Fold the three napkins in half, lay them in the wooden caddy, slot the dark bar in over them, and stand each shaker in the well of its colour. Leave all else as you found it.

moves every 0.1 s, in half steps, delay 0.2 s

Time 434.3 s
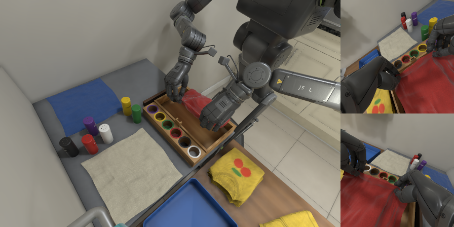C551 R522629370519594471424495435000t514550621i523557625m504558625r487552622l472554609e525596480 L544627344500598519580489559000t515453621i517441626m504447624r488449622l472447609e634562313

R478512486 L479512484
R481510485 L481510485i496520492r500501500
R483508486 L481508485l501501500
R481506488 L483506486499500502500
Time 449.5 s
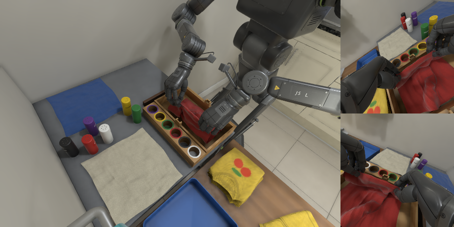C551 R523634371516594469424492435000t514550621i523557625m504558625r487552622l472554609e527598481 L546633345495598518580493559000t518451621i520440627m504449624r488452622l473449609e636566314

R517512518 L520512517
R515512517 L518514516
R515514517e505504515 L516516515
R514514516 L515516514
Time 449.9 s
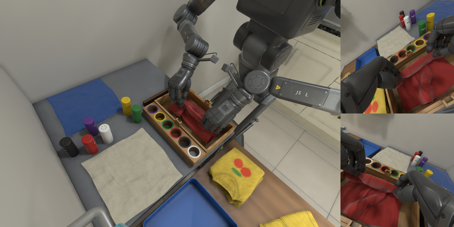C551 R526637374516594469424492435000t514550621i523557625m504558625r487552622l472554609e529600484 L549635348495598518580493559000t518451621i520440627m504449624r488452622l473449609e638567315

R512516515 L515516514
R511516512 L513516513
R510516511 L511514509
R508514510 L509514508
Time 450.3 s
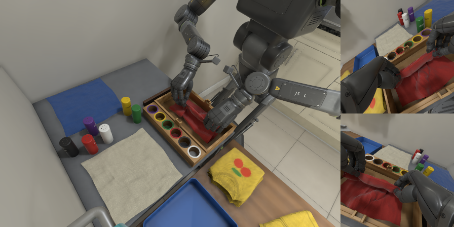C551 R529640377516594469424492435000t514550621i523557625m504558625r487552622l472554609e531601486 L552639351495598518580493559000t518451621i520440627m504449624r488452622l473449609e639569315

R506514509 L509514508
R506512509 L507514507
R505512508 L506512506
R503510507 L504512505
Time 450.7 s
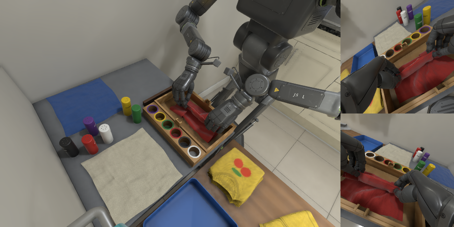C551 R531643378516594469424492435000t514550621i523557625m504558625r487552622l472554609e532603488 L554642352495598518580493559000t518451621i520440627m504449624r488452622l473449609e640571316

R501510506 L504510505e498500499
R501508506 L503508502
L502504501
hold
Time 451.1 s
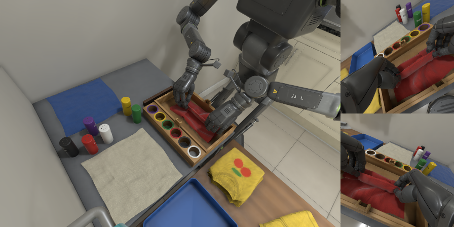C551 R532646379516594469425492435000t514550621i523557625m504558625r487552622l472554609e534604489 L555644353495598518580493559000t518451621i520440627m504449624r488452622l473449609e640572317

hold
hold
R499498502
hold
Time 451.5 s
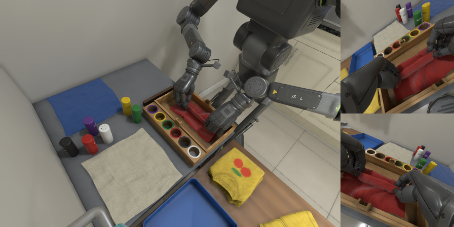C551 R532646379516594469425492435000t514550621i523557625m504558625r487552622l472554609e534604489 L555645353495598518580493559000t518451621i520440627m504449624r488452622l473449609e640572317

hold
hold
hold
hold
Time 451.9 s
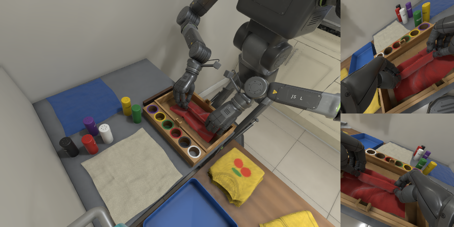C551 R532646379516594469425492435000t514550621i523557625m504558625r487552622l472554609e534604489 L555645353495598518580493559000t518451621i520440627m504449624r488452622l473449609e640572317

hold
hold
hold
hold
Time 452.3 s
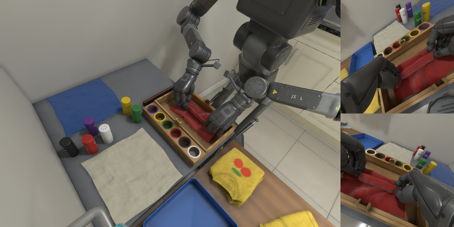C551 R532646379516594469425492435000t514550621i523557625m504558625r487552622l472554609e534604489 L555645353495598518580493559000t518451621i520440627m504449624r488452622l473449609e640572317

hold
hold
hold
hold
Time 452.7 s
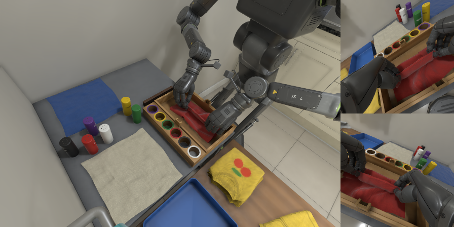C551 R532646379516594469425492435000t514550621i523557625m504558625r487552622l472554609e534604489 L555645353495598518580493559000t518451621i520440627m504449624r488452622l473449609e640572317

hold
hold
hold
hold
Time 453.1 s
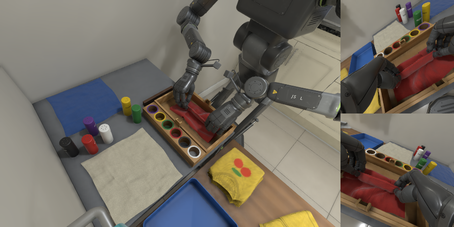C551 R532646379516594469425492435000t514550621i523557625m504558625r487552622l472554609e534604489 L555645353495598518580493559000t518451621i520440627m504449624r488452622l473449609e640572317

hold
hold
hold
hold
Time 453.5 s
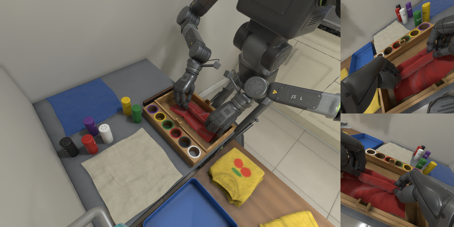C551 R532646379516594469425492435000t514550621i523557625m504558625r487552622l472554609e534604489 L555645353495598518580493559000t518451621i520440627m504449624r488452622l473449609e640572317

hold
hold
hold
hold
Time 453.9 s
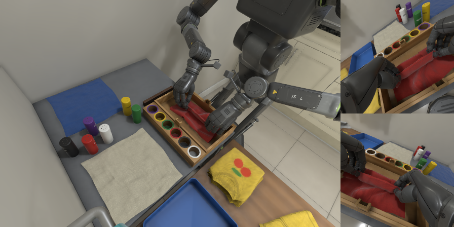C551 R532646379516594469425492435000t514550621i523557625m504558625r487552622l472554609e534604489 L555645353495598518580493559000t518451621i520440627m504449624r488452622l473449609e640572317

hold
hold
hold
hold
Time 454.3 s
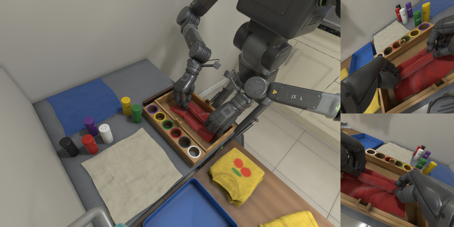C551 R532646379516594469425492435000t514550621i523557625m504558625r487552622l472554609e534604489 L555645353495598518580493559000t518451621i520440627m504449624r488452622l473449609e640572317

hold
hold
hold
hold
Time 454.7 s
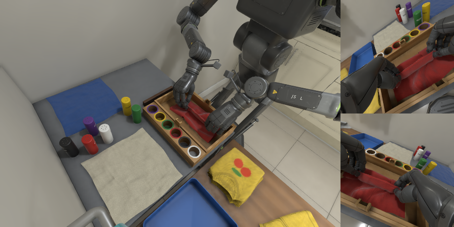C551 R532646379516594469425492435000t514550621i523557625m504558625r487552622l472554609e534604489 L555645353495598518580493559000t518451621i520440627m504449624r488452622l473449609e640572317

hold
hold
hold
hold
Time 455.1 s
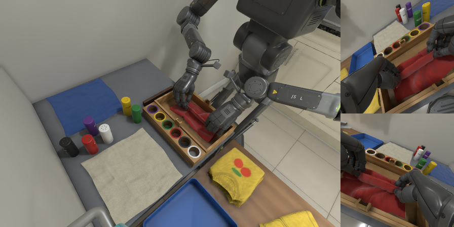C551 R532646379516594469425492435000t514550621i523557625m504558625r487552622l472554609e534604489 L555645353495598518580493559000t518451621i520440627m504449624r488452622l473449609e640572317

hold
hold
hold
Rt504520489i496482493 Lt501479488m501505497
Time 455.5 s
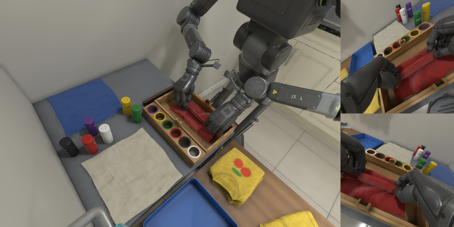C551 R532646379516594469425492435000t514550621i523557625m504558625r487552622l472554609e534604489 L555645353495598518580493559000t518451621i520440627m504449624r488452622l473449609e640572317

R497500501t503510495i497488495m500494497r500502500l500502500 L499500502t500488494i500518493m501502499r500497500l499498500
Rt502494501i499497498m500499499r500506500l500506500 Lt498505501i501506497m500495501r500490501l498492500
R497502501t502487504i500501500m500501500r500507500 L498502499t497512503i501504498m500495501r500493500l500493500
R497500501t502480504i499506500m501505500r500508500l500506500 Lt496519503i500498498m500488501r500488500l500492500
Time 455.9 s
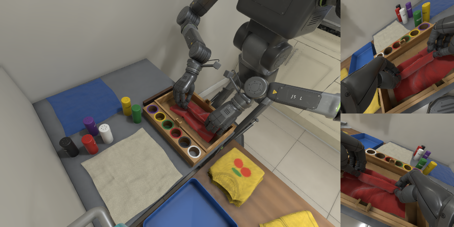C551 R532647379516594469424492435000t513549620i521557626m503558625r487553622l472555609e534604489 L555645353495598518580493559000t518451621i521440627m504448624r488450622l472448609e640572317

R497500501t502486503i499504500m500503500r500504500l500504500 L499500502t497514503i500499499m500495501r500496499l501496500
R500500500t500490501i500507500m500507500r500507500l500508500 L499500502t499510501i500493500m500493500r500493499l500493500
R500500500t500499500i500502500m500502500r500503500l501504500 Lt500503500i500497500m500498500r500497500
R500500500t500496500i500506500m500506500r500507500l501507500 L497500501t501505500i500493501m500493500r500493500l500492500
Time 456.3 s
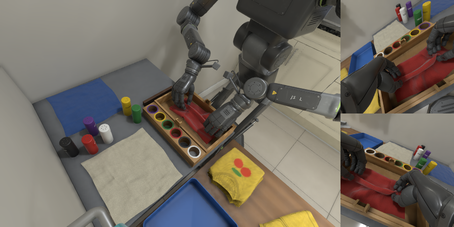C551 R531647379516594469424492435015t515531625i521561625m504561625r487561622l472562609e534604489 L555646352495598518580493559014t514469625i521440625m504439625r488439622l472439609e640572317

Lt501504500
Rl500504500 Li500496500
Rr500501500 Lm500499500
hold
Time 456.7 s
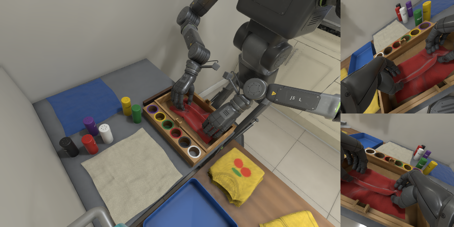C551 R531647378516594469424492435025t515527625i521567625m504567625r487568622l473570609e534604489 L554646352495598518580493559026t515474625i521433626m504432625r488432622l472431609e639572317

Rt500498500i500502500m500502500r500502500l500502500 Lt500502500i500498500m500498500r500498500l500498500
R499498502t500497500i500503500m500503500r500503500l500503500 Lt500503500i500497500r500497500l500497500
L499498502m500498500
Rr500501500
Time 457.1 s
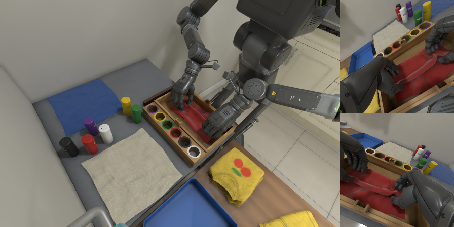C551 R531647378516594469424492435028t515525625i521569625m504569625r487570622l473571609e534604489 L554646352495598518580493559029t515475625i521431625m504431625r488431622l472429609e639572317

R499498502t500497500i500502500m500502500r500502500l500502500 Lt500502500i500498500m500498500r500498500l500497500
Rt500497500i500503500m500503500r500503500l500503500 Lt500503500i500497500m500497500r500497500l500497500
R500498500t500497500 L499498502
Rr500501500
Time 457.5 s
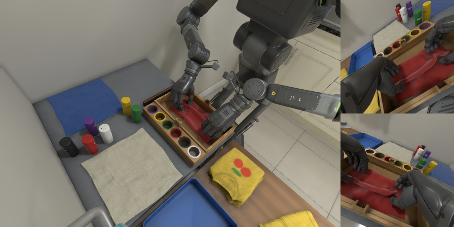C551 R531647378517594469424492435034t515522625i521572625m504572625r487572622l473574609e534604489 L554646352495598518580493559034t515478625i521428625m504429625r487428622l472426609e639572317

Rt500498500i500502500m500502500r500502500l500502500 Lt500502500i500498500m500498500r500498500l501498500
R499498502t500497500i500503500m500503500r500503500l500503500 Lt500503500i500497500m500497500r500497500l501497500
R497498501 L499496502
Ri500501500r500501500 Ll500498500
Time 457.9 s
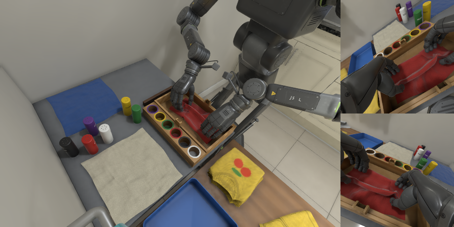C551 R531647378516594469424492435040t515520625i521575625m504575625r487575622l472577609e534604488 L554646352495598518580493559040t515480625i521425625m504426625r487425622l472423609e639572317

hold
R501496503 L500496500
R499492502 L500492500
R499486502 L499486502
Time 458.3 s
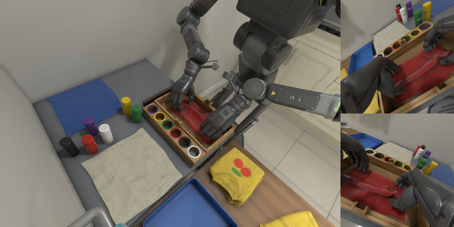C551 R531647378517594469424492435043t515518625i521576625m504576625r487577622l472579609e534604488 L554646352495598518580493559043t515482625i521424625m504424625r487423622l473421609e639572317

R497480501 L497480501
R497474501 L497474501
R496468500 L497468498
R497466498e484488495 L496464500
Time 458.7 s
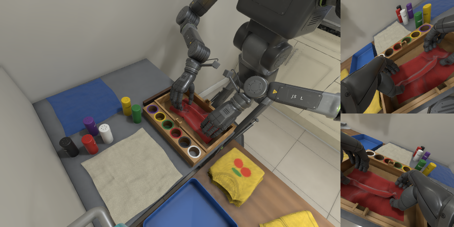C551 R530644378516594469424492435043t515518625i521576625m504576625r487577622l472579609e533603488 L554643352495598518580493559043t515482625i521424625m504424625r487423622l473421609e639571316

R497464498e483488494 L497464498
R498466499e487490494 L497466501
R498466499e489492495 L498466499
R498470499 L497470501
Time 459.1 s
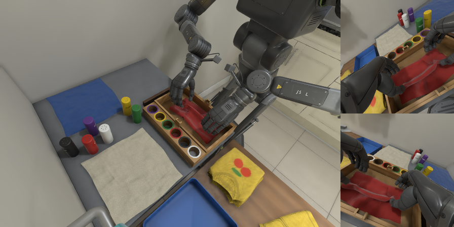C551 R530638377516594469424492435043t515518625i521576625m504576625r487577622l472579609e531602487 L553637351495598518580493559043t515482625i521423625m504424625r487423622l473421609e640568315

R497476501 L497476501
R499482502 L497482501
R499488502 L500488500
R499494502
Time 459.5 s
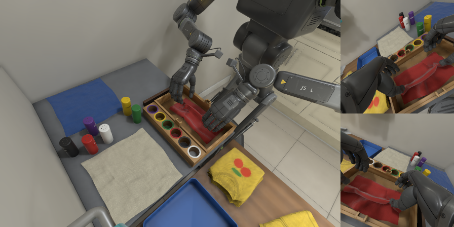C551 R529633377517594469424492435043t515518625i521576625m504576625r487577622l472579609e529600486 L552631351495598518580493559043t515482625i521423625m504424625r487423622l473421609e640566314

L501496503
hold
hold
hold
